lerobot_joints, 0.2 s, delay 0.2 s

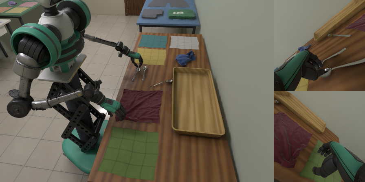R joints -29 23 -7 135 0 -61 24, 334 -203 901, 9 1 -100, 100 0 9, 50, tips 15 14 124, 21 79 125, 4 79 125, -13 80 122, -28 81 110. L joints -35 36 12 108 32 -26 7, 362 402 830, 23 1 -97, -97 -4 -23, 6, tips 15 -37 124, 21 -57 125, 4 -58 125, -13 -58 121, -28 -60 109. Torso joints 380. Base. Camera 575 -858 1680, -14 74 -66, 99 15 -3
{"right_j1.pos": -29.2, "right_j2.pos": 22.7, "right_j3.pos": -7.2, "right_j4.pos": 135.0, "right_j5.pos": 0.2, "right_j6.pos": -61.0, "right_j7.pos": 23.8, "right_grip.pos": 52, "right_thumb_x.pos": 14.6, "right_thumb_y.pos": 14.1, "right_thumb_z.pos": 124.3, "right_index_x.pos": 21.0, "right_index_y.pos": 78.9, "right_index_z.pos": 125.4, "right_middle_x.pos": 3.7, "right_middle_y.pos": 79.2, "right_middle_z.pos": 125.3, "right_ring_x.pos": -12.8, "right_ring_y.pos": 80.2, "right_ring_z.pos": 122.0, "right_little_x.pos": -28.0, "right_little_y.pos": 81.2, "right_little_z.pos": 109.6, "left_j1.pos": -34.8, "left_j2.pos": 36.3, "left_j3.pos": 12.4, "left_j4.pos": 108.1, "left_j5.pos": 31.9, "left_j6.pos": -26.0, "left_j7.pos": 7.4, "left_grip.pos": 6, "left_thumb_x.pos": 14.6, "left_thumb_y.pos": -36.6, "left_thumb_z.pos": 124.3, "left_index_x.pos": 21.3, "left_index_y.pos": -57.3, "left_index_z.pos": 125.1, "left_middle_x.pos": 3.7, "left_middle_y.pos": -57.7, "left_middle_z.pos": 125.2, "left_ring_x.pos": -12.5, "left_ring_y.pos": -58.3, "left_ring_z.pos": 121.4, "left_little_x.pos": -28.1, "left_little_y.pos": -60.1, "left_little_z.pos": 109.3, "t1.pos": 379.6, "forward.pos": 0.0, "left.pos": 0.0, "turn_left.pos": 0.0}

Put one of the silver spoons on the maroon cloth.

{"right_j1.pos": -29.2, "right_j2.pos": 22.7, "right_j3.pos": -7.2, "right_j4.pos": 135.0, "right_j5.pos": 0.3, "right_j6.pos": -61.0, "right_j7.pos": 23.8, "right_grip.pos": 52, "right_thumb_x.pos": 14.7, "right_thumb_y.pos": 13.9, "right_thumb_z.pos": 124.3, "right_index_x.pos": 20.9, "right_index_y.pos": 78.2, "right_index_z.pos": 125.5, "right_middle_x.pos": 3.7, "right_middle_y.pos": 78.4, "right_middle_z.pos": 125.2, "right_ring_x.pos": -12.8, "right_ring_y.pos": 80.4, "right_ring_z.pos": 122.0, "right_little_x.pos": -28.0, "right_little_y.pos": 81.3, "right_little_z.pos": 109.6, "left_j1.pos": -26.2, "left_j2.pos": 40.4, "left_j3.pos": 8.6, "left_j4.pos": 103.0, "left_j5.pos": 34.5, "left_j6.pos": -34.1, "left_j7.pos": 8.3, "left_grip.pos": 21, "left_thumb_x.pos": 14.7, "left_thumb_y.pos": -27.7, "left_thumb_z.pos": 124.2, "left_index_x.pos": 21.3, "left_index_y.pos": -66.1, "left_index_z.pos": 125.3, "left_middle_x.pos": 3.7, "left_middle_y.pos": -66.0, "left_middle_z.pos": 125.2, "left_ring_x.pos": -12.5, "left_ring_y.pos": -66.7, "left_ring_z.pos": 121.4, "left_little_x.pos": -27.6, "left_little_y.pos": -68.5, "left_little_z.pos": 109.3, "t1.pos": 379.6, "forward.pos": 0.0, "left.pos": 0.0, "turn_left.pos": 0.0}
